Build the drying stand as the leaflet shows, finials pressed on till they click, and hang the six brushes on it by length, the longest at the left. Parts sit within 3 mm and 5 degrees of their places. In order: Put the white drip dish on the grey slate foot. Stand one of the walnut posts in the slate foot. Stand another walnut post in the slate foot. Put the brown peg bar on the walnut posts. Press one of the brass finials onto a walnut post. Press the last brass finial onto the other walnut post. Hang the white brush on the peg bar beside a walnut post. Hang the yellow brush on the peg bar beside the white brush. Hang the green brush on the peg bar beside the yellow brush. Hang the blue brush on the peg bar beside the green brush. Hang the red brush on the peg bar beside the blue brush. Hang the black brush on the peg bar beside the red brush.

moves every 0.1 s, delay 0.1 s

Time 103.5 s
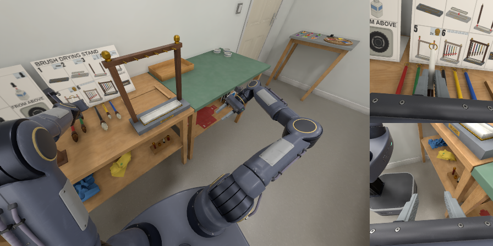C549 R550629376425560471460495592050e604590315 L363602369447542573579493561011e430541267

L532457470516501507500
L535462472515501507500
L538464473515501508500
L542467475514501508500
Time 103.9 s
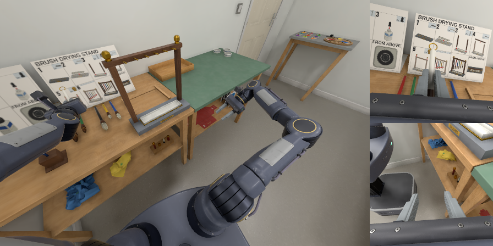C549 R550629376425560471460495592050e604590315 L376584356444519581581489558011e422535242

L544470478514501508500
L548471481514501509500
L550474484514500509500
L553477487514500509500
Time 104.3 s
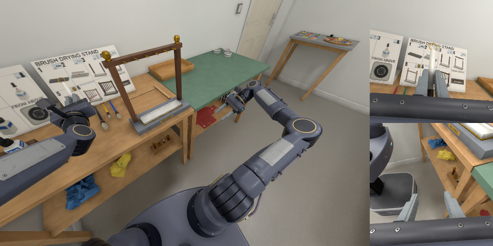C549 R550629376425560471460495592050e604590315 L395571347445495583583488554011e422534231

L554479491513500509500
L556481495513500509500e522496523
L556484498512500509500e528496529
L556486502511500510500e532498533
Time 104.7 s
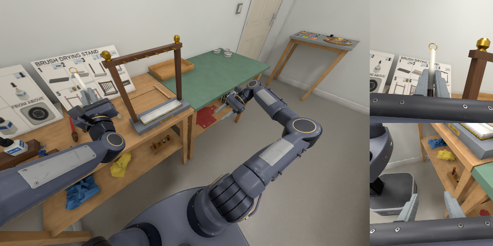C549 R550629376425560471461495592050e604590315 L418562342447473580585489552011e427533235

L557488505511500509500e536501536
L557491509511500509500e540504537
L556493512511500509500e542508537
L556495516510500509500e543512537
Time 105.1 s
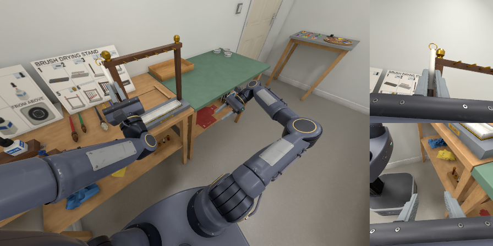C549 R550629376425560471461495592050e604590315 L442557345452454574586492550011e441533249

L553497520509500508500e543515536
L551499524508500508500e542519535
L549501528508500508500e541524535
L546504532507500507500e538528534
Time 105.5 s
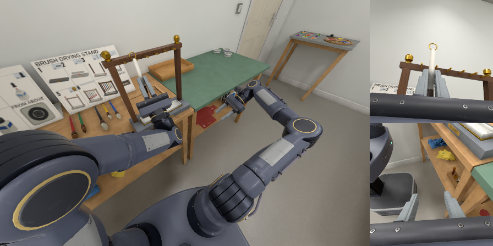C549 R550629376425560471461495592050e604589315 L462555352457440568586495550011e459539264

L542506535506501506500e534531533
L537508539504501505500
L532509542503500504500
L527511545503500503500
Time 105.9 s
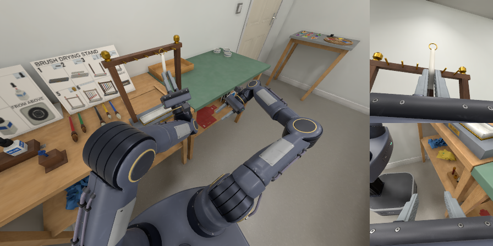C549 R550629376425560471461495592050e603589315 L483558368464429561587498550011e474552278

L521511545502500503500
L513509538
L507507527
L502503514
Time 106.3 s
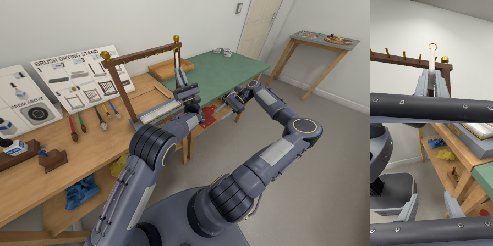C549 R550629376425560471461495592050e603589315 L493563386466426558586500551011e481570291

L500500504
hold
hold
hold
hold
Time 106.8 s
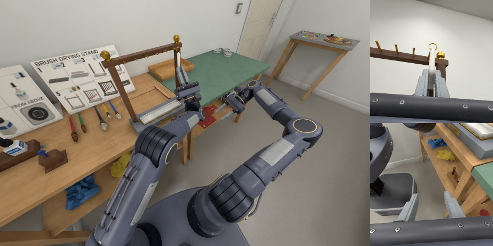C549 R550629376425560471461495592050e603589315 L494564390466426559586500550011e481573293

L498498499
hold
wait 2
L496500502500498500500
L492501506500496500500
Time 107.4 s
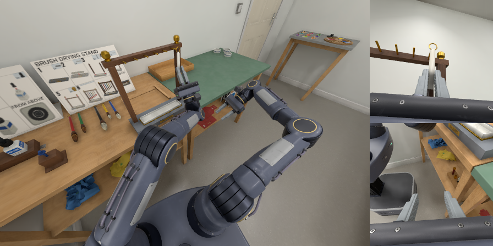C549 R550629376425560471461495592050e603589315 L494564391466426559586500550011e481573293

L490502509
L489501510
L490501509
L491502508
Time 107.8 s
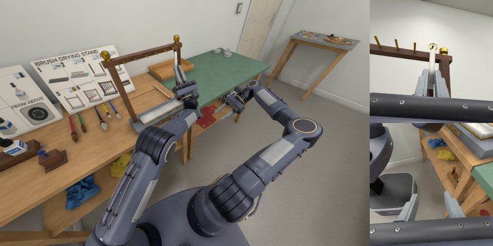C549 R550629376425560471461495592050e603589315 L490565395464426557585500553011e480576296

L495503504
L498503500
L500502498
hold
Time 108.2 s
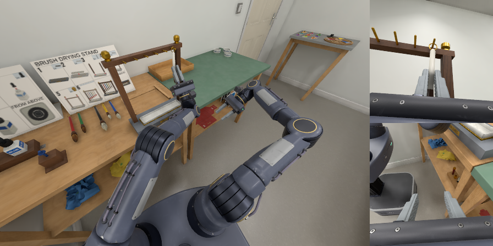C549 R550629376425560471461495592050e603589315 L488566397464426557585500553011e479578298

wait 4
L500500498
hold
hold
hold
L499500499500499499517
hold
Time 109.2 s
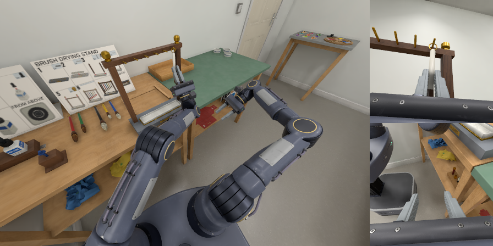C549 R550629376425560471461495592050e603589315 L488566397464426557585500553011e479579298

L500500498500500500500
hold
hold
hold
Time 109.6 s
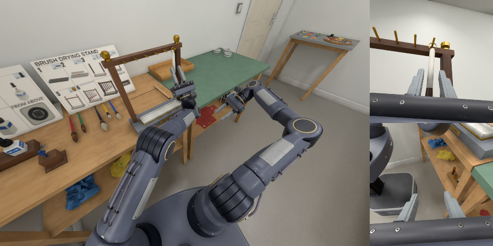C549 R550629376425560471461495592050e603589315 L488567397464426557584500554028e479579298

hold
hold
hold
hold
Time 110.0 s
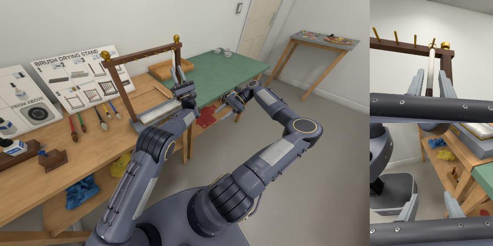C549 R550629376425560471461495592050e603589315 L488567397464426557584500554028e479579298

L499498499
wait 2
L499499498
hold
L500500497
L503507492e507501497
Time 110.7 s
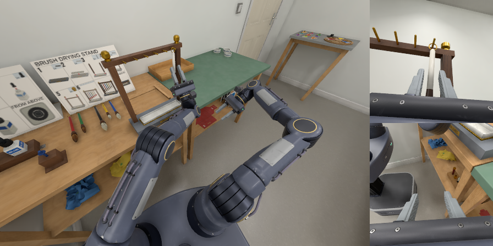C549 R550629376425560471461495592050e603589315 L488566397464426557584500554028e479579298

L506514487499500499505
L505518484495499496500
L499517482490499493500
L491516478486498490500
